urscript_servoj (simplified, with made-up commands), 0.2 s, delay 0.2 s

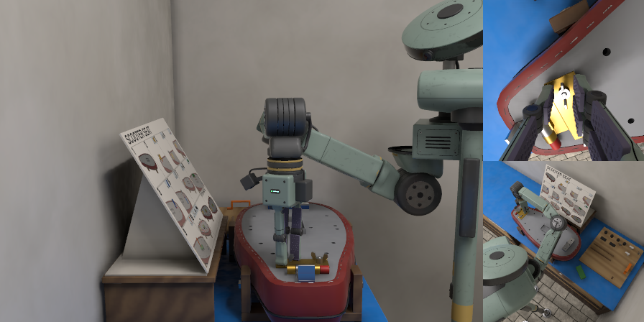R joints -20 115 -82 89 -65 97 118, 412 486 144, 0 1 -100, -9 -100 -1, 22. Torso joints 556. Base. Camera 134 1349 451, 38 -91 -15, -92 -38 -2
servoj([-0.3479, 2.0021, -1.4329, 1.5603, -1.1386, 1.6913, 2.0585])
rq_move(207)
set_torso([0.556])
set_base([0.000, 0.000, 0.0000])

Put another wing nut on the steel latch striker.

servoj([-0.3397, 2.0282, -1.4063, 1.5324, -1.1146, 1.7266, 2.0300])
